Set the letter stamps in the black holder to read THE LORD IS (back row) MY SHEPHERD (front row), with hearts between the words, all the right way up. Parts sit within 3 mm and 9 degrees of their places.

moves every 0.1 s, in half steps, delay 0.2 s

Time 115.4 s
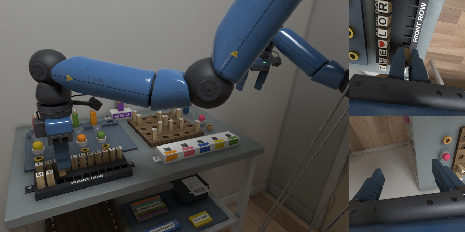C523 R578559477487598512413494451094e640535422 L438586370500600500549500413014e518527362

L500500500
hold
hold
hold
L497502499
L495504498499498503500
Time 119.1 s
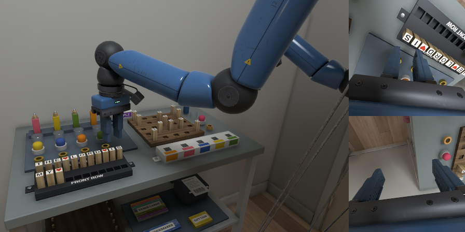C523 R578559477487598512413494451094e640535422 L462582405499600499429498429027e534532370

L557500579500600500500
L556500579500600500500
L556500579501602497500
L552500577501602497500
L550502573500598500500
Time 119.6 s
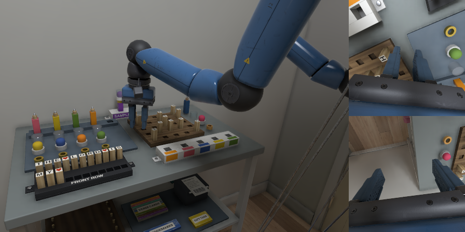C523 R578559477487598512413494451094e640535422 L477582427499600499402499517027e538533375

L542504562500590500500
L534506546501578497500
L521508528502554499500
L509510513502532499500
L502506504500516500500
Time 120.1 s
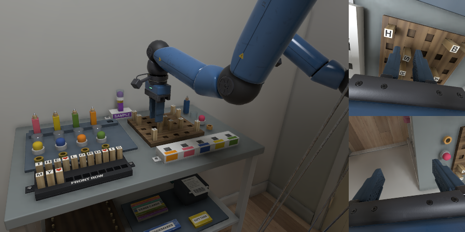C523 R578559477487598512413494451094e640535422 L490583445500600499451500587027e539531382

hold
L502500499
hold
hold
hold
L500508500
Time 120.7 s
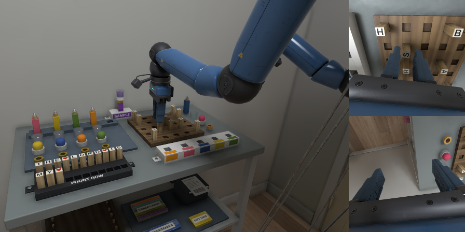C523 R578559477487598512413494451094e640535422 L491585447500600500465500594027e539531383

L500518500
L500526500
L500530500
L499524498
L499514498502498499473
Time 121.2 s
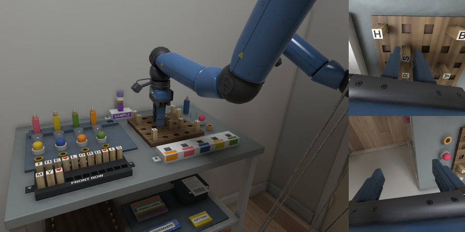C523 R578559477487598512413494451094e640535422 L491589447500600499464500593027e539531383

L500506500
L502502499500500500500
hold
hold
hold
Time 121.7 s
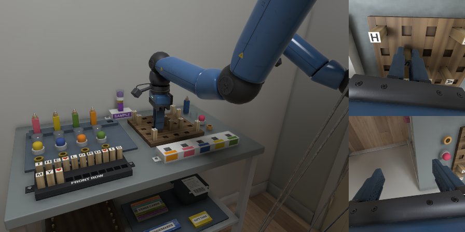C523 R578559477487598512413494451094e640535422 L491592446500600500464500593015e539531383

L500498500
L500490500
L500478500
L499460498500492500500
L495446491500480500500
L481444467500458500500
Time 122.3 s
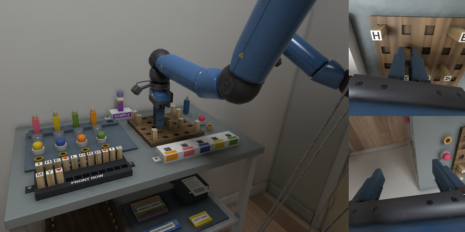C523 R578559477487598512413494451094e640535422 L491589446500600500463500593014e539531383

L466450441500434500500
L454468422500412500500
L447490413499398498500
L446500411499394498500
L447500413498394501500
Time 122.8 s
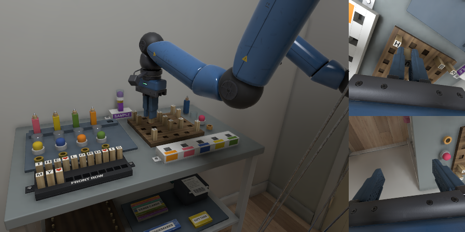C523 R578559477487598512413494451094e640535422 L483577433500600501418500557014e539532378

L447500413498394501500
L448498414498394501500
L447498417498392501500
L445500418500392500500
L445500418500394500500
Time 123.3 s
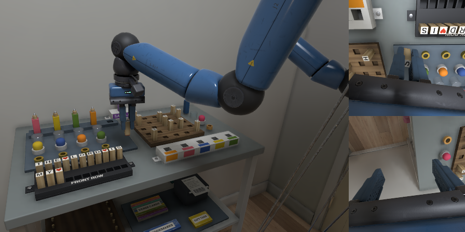C523 R578559477487598512413494451094e640535422 L467577406500600500413500450014e536533370

L445500418500394500500
L443500419498394501500
L443500419498394501500
L446508424498400501500
L451520433500412500500
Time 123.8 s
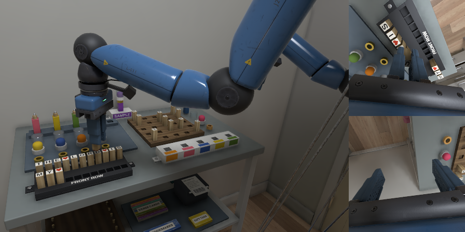C523 R578559477487598512413494451094e640535422 L453577386500600500486500401014e530532366

L464534455500436500500
L479542477499458503500
L491536491499478503500
L499524498
hold
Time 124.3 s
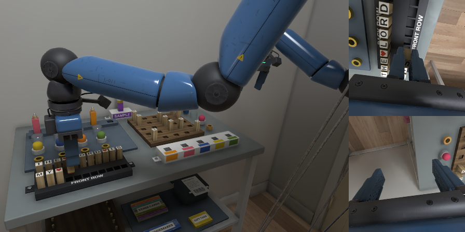C523 R578559477487598512413494451094e640535422 L443585373500600500548500412014e522529363

hold
L500500500
hold
hold
L496502497
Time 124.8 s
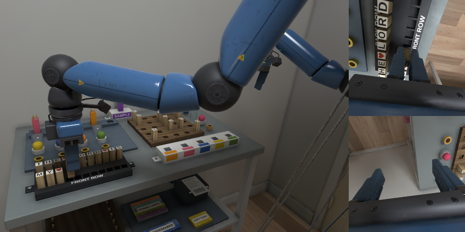C523 R578559477487598512413494451094e640535422 L443588373500600500548500413014e522529363

L494504496
L496508497
L499510498
L500510500
L500510500
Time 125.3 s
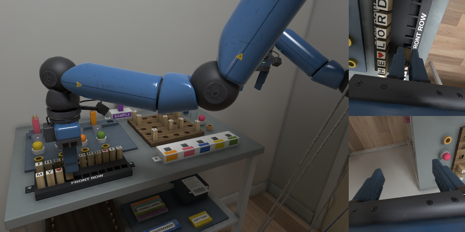C523 R578559477487598512413494451094e640535422 L442589372500600500548500412014e521529363

L502512499
L502510499
L500508500
L500506500500500500513
hold
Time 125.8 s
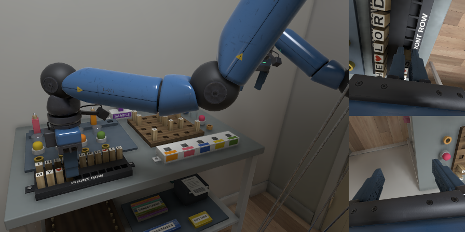C523 R578559477487598512413494451094e640535422 L442592372500600500548500412014e521529363

hold
L500500500
hold
hold
hold
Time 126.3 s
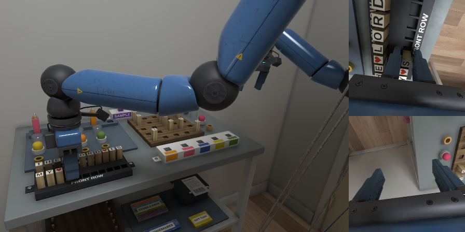C523 R578559477487598512413494451094e640535422 L442593372500600500548500412027e521529363

hold
L500490500
L503476501
L510460511500502500500
L520452526500508500500
L540462554500522500500
